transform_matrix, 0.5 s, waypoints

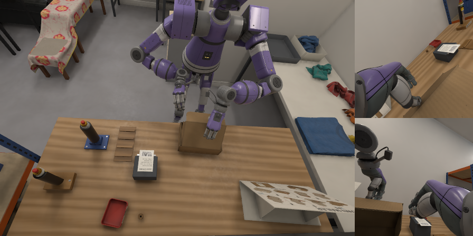R 394 -139 208, 82 19 -54, 58 -35 74, 0, tips 15 41 124, 21 51 126, 4 50 125, -13 51 122. L 526 -7 194, 9 -3 -100, -95 28 -9, 31, tips 15 -24 124, 21 -70 125, 4 -70 125, -13 -70 122. Base. Camera 924 -243 937, -53 9 -84, -3 99 12
right matrix: 0.047 0.576 0.816 0.394 0.917 -0.348 0.193 -0.139 0.395 0.739 -0.545 0.208; gripper: 0.000; thumb: 0.015 0.041 0.124; index: 0.021 0.051 0.126; middle: 0.004 0.050 0.125; ring: -0.013 0.051 0.122
left matrix: -0.285 -0.955 0.085 0.526 -0.959 0.283 -0.025 -0.007 0.000 -0.089 -0.996 0.194; gripper: 0.031; thumb: 0.015 -0.024 0.124; index: 0.021 -0.070 0.125; middle: 0.004 -0.070 0.125; ring: -0.013 -0.070 0.122
base: 0.000 0.000 0.000

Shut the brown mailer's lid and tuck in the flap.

right matrix: -0.106 0.574 0.812 0.410 0.992 0.010 0.122 -0.103 0.062 0.819 -0.571 0.227; thumb: 0.016 0.044 0.123; index: 0.021 0.048 0.125
left matrix: -0.284 -0.955 0.086 0.526 -0.959 0.283 -0.025 -0.007 0.000 -0.090 -0.996 0.194; gripper: 0.032; thumb: 0.015 -0.023 0.124
